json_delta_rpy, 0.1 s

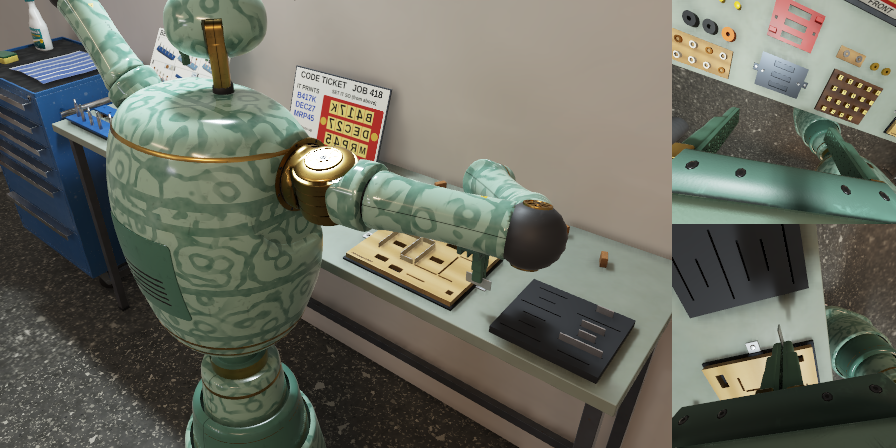R 342 -369 961, 0 -1 -100, -100 -1 0, 1. L 336 460 1234, 0 0 -100, 15 -99 0, 110. Base. Camera -529 -812 1692, 61 58 -54, 67 -74 -3

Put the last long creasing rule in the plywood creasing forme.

{"right": {"position": {"x": 2.5, "y": 28.1, "z": -1.1}, "grip": 0.00}}
